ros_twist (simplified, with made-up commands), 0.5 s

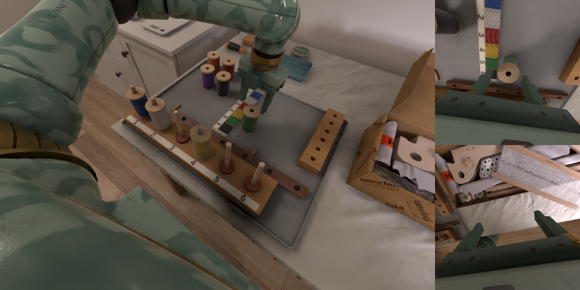R 537 -430 323, 0 0 -100, 0 -100 0, 110. L 553 177 114, -1 2 -100, -11 -99 -2, 62. Base. Head 36 57. Camera 194 41 463, 44 32 -84, 59 -80 0

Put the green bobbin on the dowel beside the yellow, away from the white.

right_twist: {linear: {x: 0.000, y: 0.000, z: 0.000}, angular: {x: 0.00, y: 0.00, z: 0.00}}
right_gripper: {position: 0.110}
left_twist: {linear: {x: -0.005, y: -0.006, z: -0.051}, angular: {x: -0.02, y: -0.01, z: 0.00}}
left_gripper: {position: 0.062}
cmd_vel: {linear: {x: 0.000, y: 0.000}, angular: {z: 0.000}}
head: {pan: 0.00, tilt: 0.00}
